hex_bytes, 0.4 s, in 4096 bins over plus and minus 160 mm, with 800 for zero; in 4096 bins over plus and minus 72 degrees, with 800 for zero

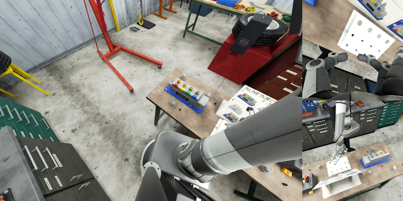R 545 661 147, 2 100 -1, 97 -3 -24, 25, tips 0 -25 158, 30 125 157, 0 23 160, -30 125 157. Base. Camera 820, 0 87 49, 100 0 0

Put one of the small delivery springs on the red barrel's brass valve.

65B9B799E7FF7E1B1BD53800800800800800800800800800800800800800800800
